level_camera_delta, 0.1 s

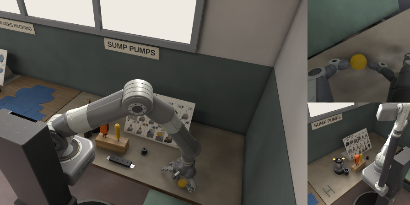R 196 1012 670, 0 100 0, -64 0 76, 47, tips 0 -37 158, 30 125 157, 0 34 160, -30 125 157. Base. Camera 1029, 3 59 81, 100 -4 0

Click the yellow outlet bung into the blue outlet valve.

R500500500500500500494t500504500i500500500m500495501r500501499 B500500500
